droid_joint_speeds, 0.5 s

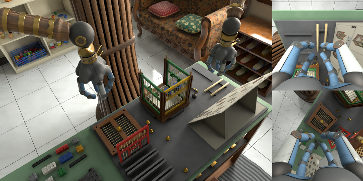R joints 76 96 -112 135 78 -69 66, 461 -350 340, 0 0 -100, 99 -11 0, 37, tips 0 -28 179, 28 0 179, 0 28 179, -28 0 179. L joints 55 87 -130 106 73 -52 -76, 572 332 150, 0 0 -100, 71 71 0, 37, tips 0 28 179, 28 0 179, 0 -28 179, -27 0 178. Torso joints 543. Base. Camera 1054 -528 973, -58 35 -73, 58 81 -7

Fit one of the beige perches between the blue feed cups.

[0.04, 0.01, 0.00, -0.02, 0.03, 0.01, -0.11, 0.81, 0.000, 0.000, 0.000, 0.000, 0.000, 0.000, 0.000, 0.000, 0.000, 0.000, 0.000, 0.000, 0.00, 0.00, 0.00, 0.00, 0.00, 0.00, 0.00, 0.81, 0.000, 0.000, 0.000, 0.000, 0.000, 0.000, 0.000, 0.000, 0.000, 0.000, 0.000, 0.000, 0.000, 0.000, 0.000, 0.000]
